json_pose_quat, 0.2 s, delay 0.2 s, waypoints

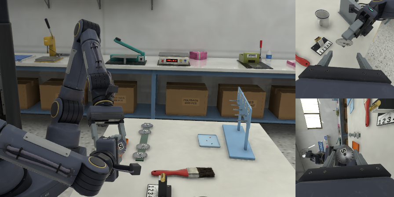R 452 -67 168, -22 96 -15, 9 -14 -99, 59. L 408 -33 166, 50 -54 -68, -64 -76 13, 78. Base. Camera 864 -800 566, -38 88 -28, 92 40 2
{"right": {"position": [0.452, -0.067, 0.168], "rotation": [0.648, -0.752, -0.106, 0.056], "gripper": 0.059}, "left": {"position": [0.408, -0.033, 0.166], "rotation": [0.193, 0.869, -0.291, 0.350], "gripper": 0.078}, "base": [0.000, 0.000, 0.000]}

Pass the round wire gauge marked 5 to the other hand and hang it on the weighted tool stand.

{"right": {"position": [0.456, -0.082, 0.169], "rotation": [0.655, -0.749, -0.082, 0.064], "gripper": 0.046}, "left": {"position": [0.413, -0.045, 0.163], "rotation": [0.177, 0.863, -0.316, 0.353]}}
